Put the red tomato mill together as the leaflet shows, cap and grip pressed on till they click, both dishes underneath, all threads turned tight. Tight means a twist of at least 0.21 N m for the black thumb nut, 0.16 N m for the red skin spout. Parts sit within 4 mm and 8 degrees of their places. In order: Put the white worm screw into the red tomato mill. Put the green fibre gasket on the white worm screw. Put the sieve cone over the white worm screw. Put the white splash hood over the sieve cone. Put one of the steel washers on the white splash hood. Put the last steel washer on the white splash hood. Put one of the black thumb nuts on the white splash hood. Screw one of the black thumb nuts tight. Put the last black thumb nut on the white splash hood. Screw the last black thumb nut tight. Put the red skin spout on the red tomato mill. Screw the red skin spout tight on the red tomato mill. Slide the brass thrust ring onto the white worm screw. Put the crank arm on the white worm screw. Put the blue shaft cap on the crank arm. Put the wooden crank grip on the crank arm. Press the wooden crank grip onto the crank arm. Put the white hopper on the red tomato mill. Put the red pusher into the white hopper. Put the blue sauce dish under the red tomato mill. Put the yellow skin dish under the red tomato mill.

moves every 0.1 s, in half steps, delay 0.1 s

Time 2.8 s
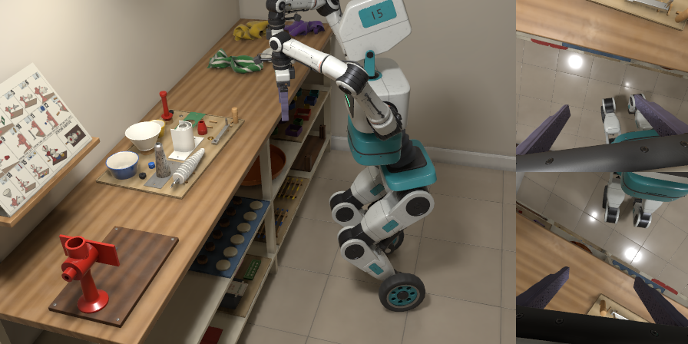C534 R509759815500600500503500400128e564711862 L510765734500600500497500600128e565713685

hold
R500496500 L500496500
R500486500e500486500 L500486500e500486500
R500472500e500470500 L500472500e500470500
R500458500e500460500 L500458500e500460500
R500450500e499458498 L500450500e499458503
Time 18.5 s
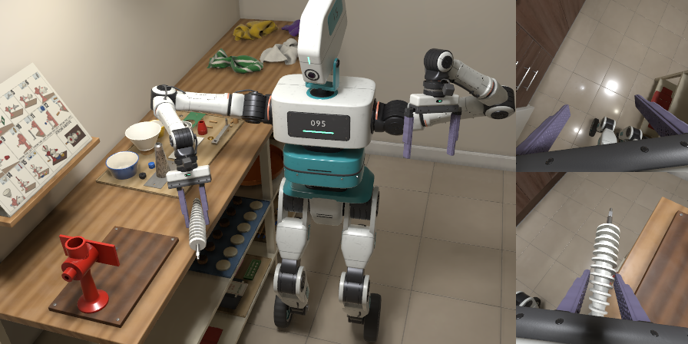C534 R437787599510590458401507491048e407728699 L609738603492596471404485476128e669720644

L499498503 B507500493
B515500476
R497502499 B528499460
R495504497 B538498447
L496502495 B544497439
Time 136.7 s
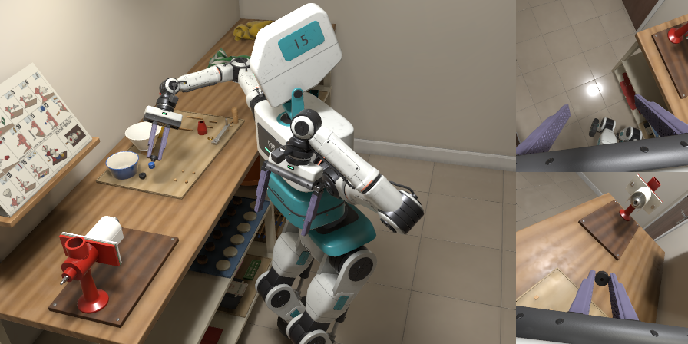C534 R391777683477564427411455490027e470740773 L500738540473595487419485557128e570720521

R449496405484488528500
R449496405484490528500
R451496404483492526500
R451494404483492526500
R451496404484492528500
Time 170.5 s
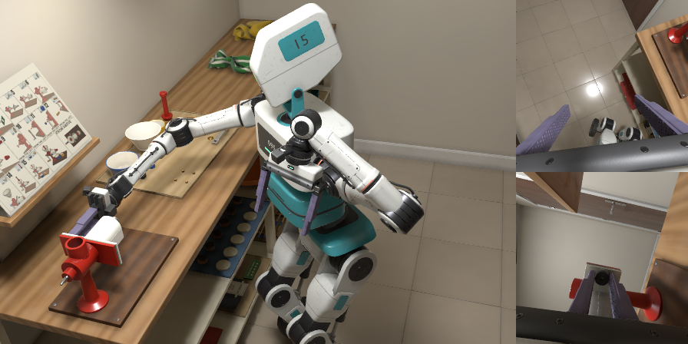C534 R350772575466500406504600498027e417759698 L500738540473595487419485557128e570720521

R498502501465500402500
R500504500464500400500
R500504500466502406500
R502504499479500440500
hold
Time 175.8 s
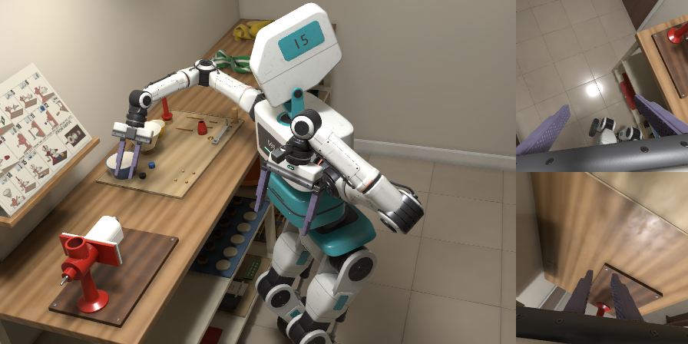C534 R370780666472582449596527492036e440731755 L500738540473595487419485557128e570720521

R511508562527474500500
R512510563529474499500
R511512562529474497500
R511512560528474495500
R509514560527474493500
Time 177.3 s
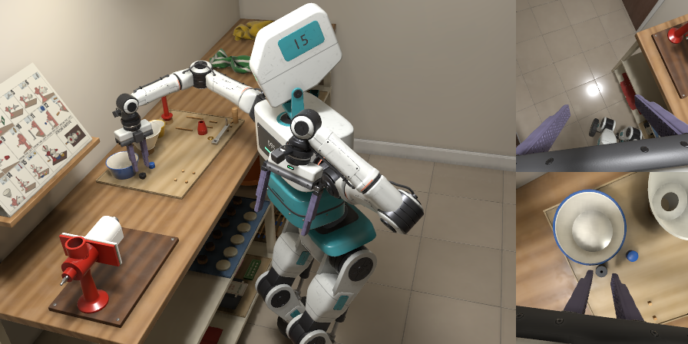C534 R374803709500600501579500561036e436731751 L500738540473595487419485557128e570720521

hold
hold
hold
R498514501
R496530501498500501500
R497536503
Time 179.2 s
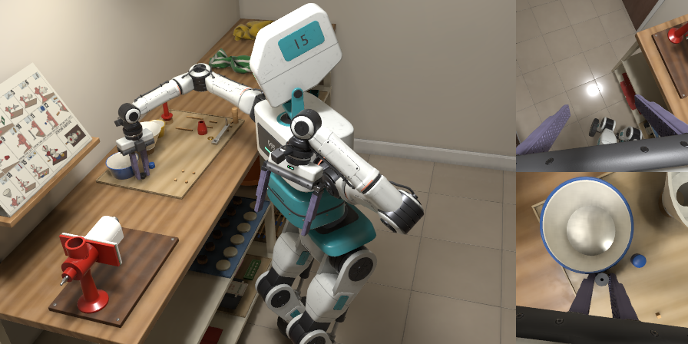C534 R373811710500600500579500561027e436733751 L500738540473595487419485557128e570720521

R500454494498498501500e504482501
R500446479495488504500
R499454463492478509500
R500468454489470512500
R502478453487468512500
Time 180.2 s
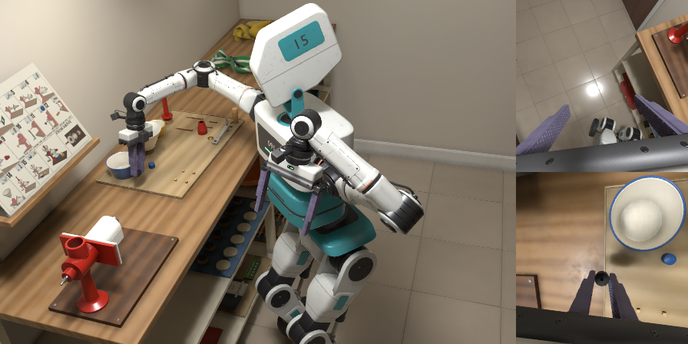C534 R374797692487597482547522585027e439732754 L500738540473596487419485557128e569720521

R506490452490468516500
R506488452490468516500
R505488450491468518500
R505488450489468518500e503496501
R508488451490468520500
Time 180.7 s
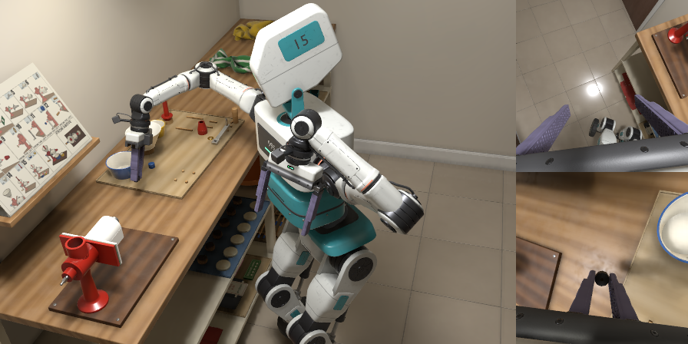C534 R375793678480593468515535592027e440733755 L500738540473596487419485557128e569720521

R508486451492470519500
R508488451492470519500
R507490449492470521500
R508490451492470521500
R510486453492470521500
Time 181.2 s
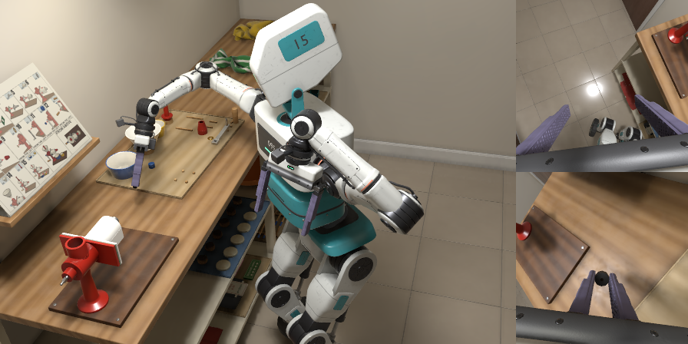C534 R377790665474585454480542589027e440734755 L500738540473596487419485557128e569720521

R510486453493470523500
R508488451493472525500
R508488451493472525500
R510488451493472525500
R510486453493474525500
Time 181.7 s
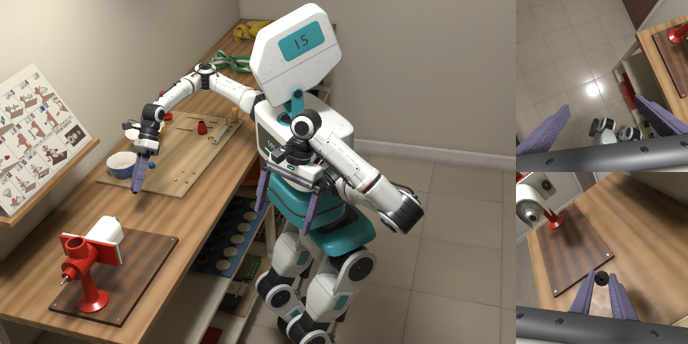C534 R380787651471576441448539576027e439735755 L500738540473596487419485557128e569720521

R512486452493474525500
R510486453494474527500e494496494
R510488453495476529500e494492494
R512486452493476530500
R512486452495476529500
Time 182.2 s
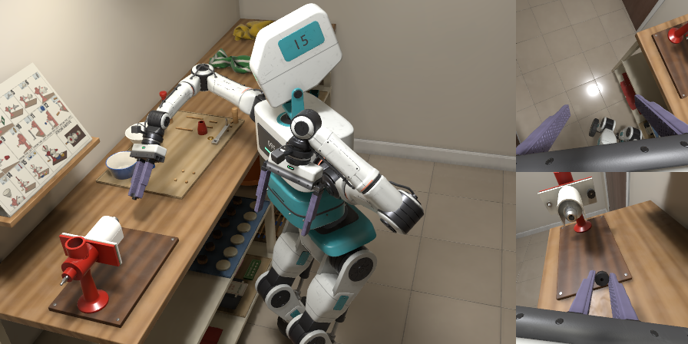C534 R383783638469564430423526558027e437734752 L500738540473596487419485557128e569720521

R511486455495478529500
R511486455495480529500
R512486452493480532500
R512486452494480533500
R512486452494482533500
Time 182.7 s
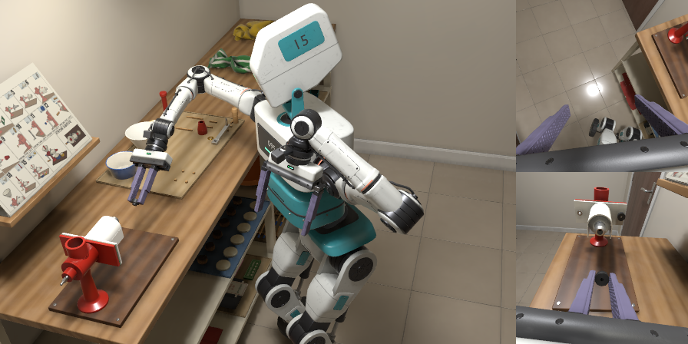C534 R386780625468551420408504539027e433735749 L500738540473595487419485557128e569720521

R511486455496484533500
R511486455496484533500
R509488455494486533500
R508488453494486535500
R508488453494488535500
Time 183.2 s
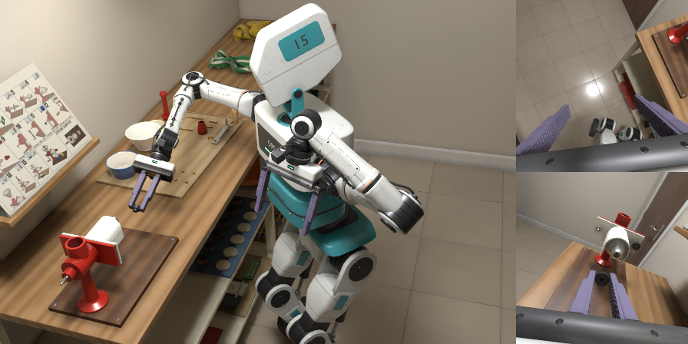C534 R389776612467537413406475525027e429739743 L500738540473595487419485557128e569720521

R508488453497488537500
R508488453497490537500
R506488454495492537500
R504492455495492537500
R502494453495494537500
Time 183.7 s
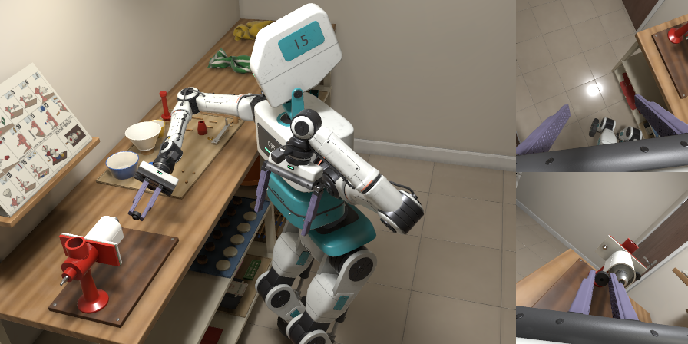C534 R392773599467522408418445516027e424751735 L500738540473595487419485557128e569720521

R499494452495496537500
R498496453497498537500e493546458
R495498451497498537500e494542456
R490500449497498537500e494540449
R483502438498500526500e491530440
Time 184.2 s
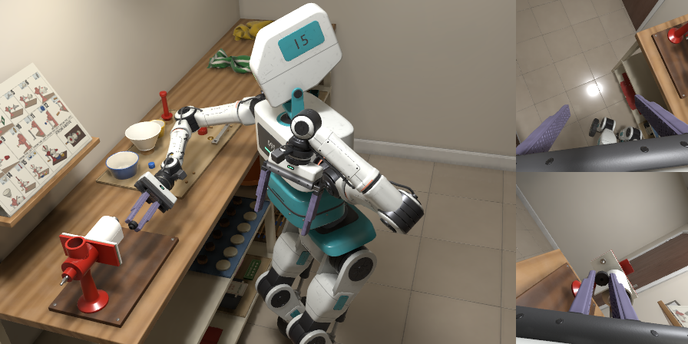C534 R391772586466507406442420516027e422764724 L500738540473595487419485557128e570720521

R476502430498500513500
R478502438500500506500
R484500455
R490498476
R496500489
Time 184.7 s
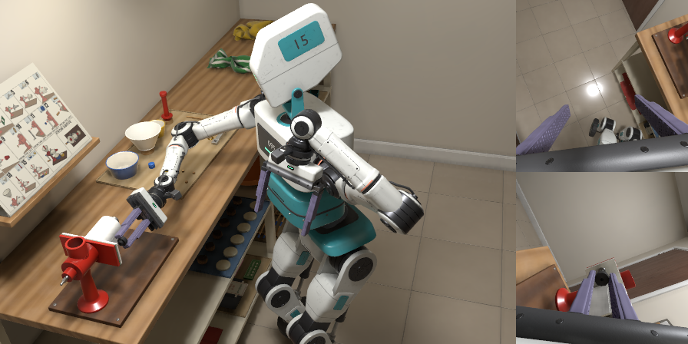C534 R386772570466501406453413516027e420769707 L500738540473595487419485557128e569720521

hold
hold
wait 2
R499500498
R499500496
R498500492
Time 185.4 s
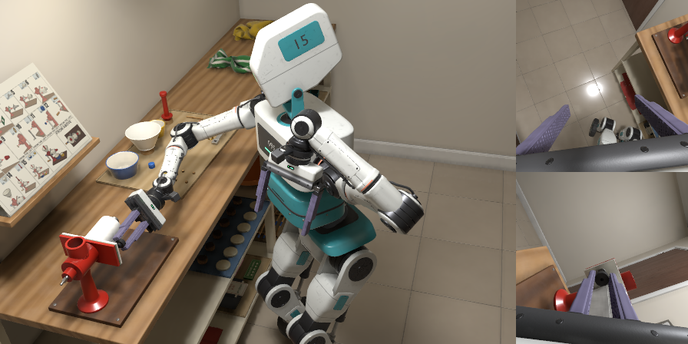C534 R385772568465501406453413516027e420768706 L500738540473595487419485557128e569720521

R496500489
R495500483
R494500481
R496500487
hold
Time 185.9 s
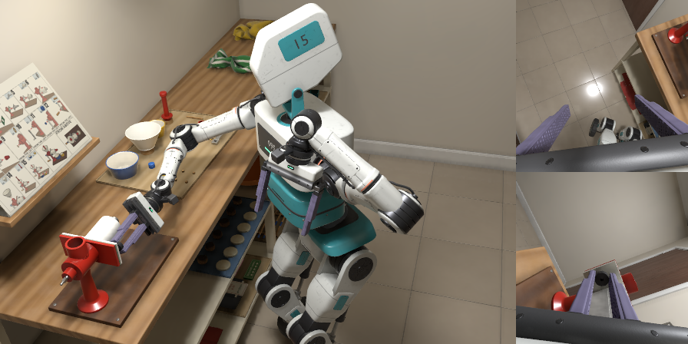C534 R384772564466501406453413516027e419769702 L500738540473595487419485557128e569720521

hold
R497500499486502462500
R497500499471502423500
R497502499467502410500
R497502499465504410500
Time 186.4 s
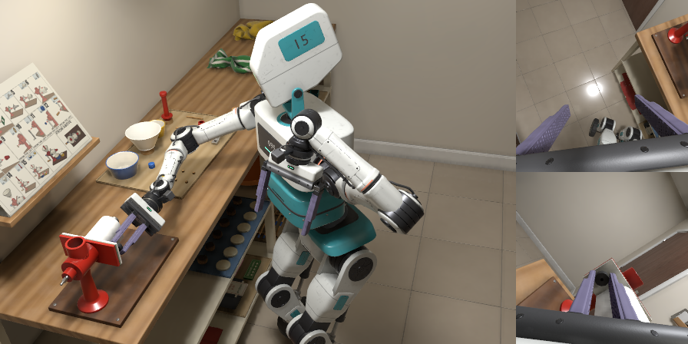C534 R384772564466501406431432524027e420771701 L500738540473595487419485557128e569720521

R497502499465504410500
R497502499467502410500
R497502499467502410500
R499502498465504410500
R499502498467504410500e524542488
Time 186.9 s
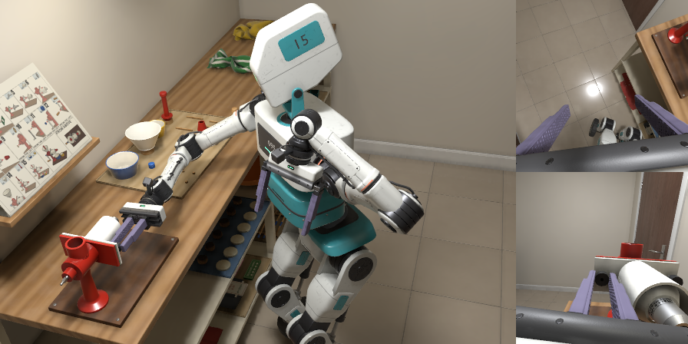C534 R384772564466502406408517534027e423778700 L500738540473595487419485557128e570720521

R499502498467502410500
R499502498468502412500
R499502498470502417510
R500502500482502449505
R500502500495502483500
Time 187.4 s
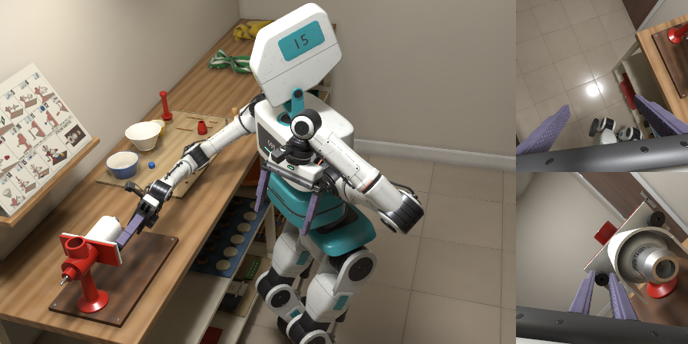C534 R384772564466502406456588518027e429787697 L500738540473595487419485557128e570720521

hold
hold
hold
R500498500502500508500
R499498498515500541500
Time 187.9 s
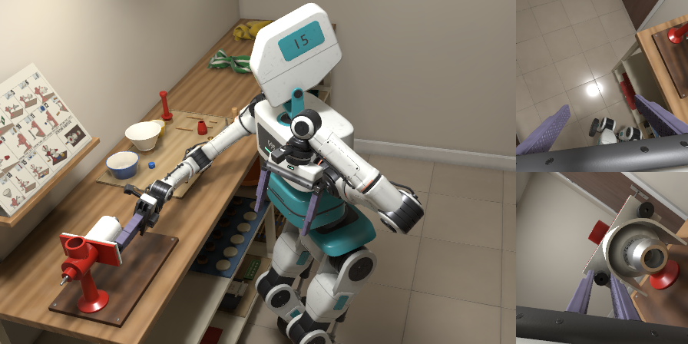C534 R384772564465502406463591516032e430788697 L500738540473595487419485557128e570720521

R500500500529498579500
R498500501537498595500
R498500501537498597500
R500500500537498597500
R500500500537498597500
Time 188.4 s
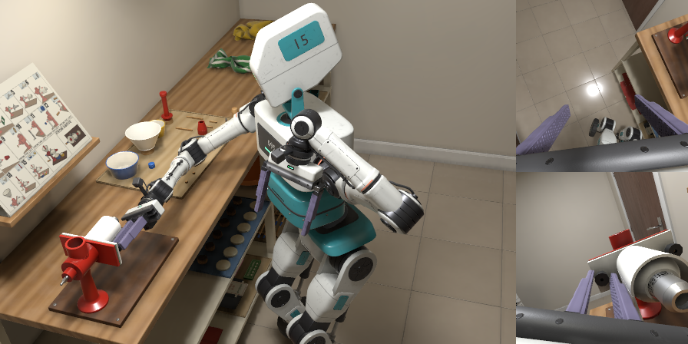C534 R384772564465502406415541533032e425781699 L500738540473595487419485557128e570720521

R501498502537498597500
R500500500537498597500
R500500500537498597500e489474504
R498500501537498597500
R500500500537498595500
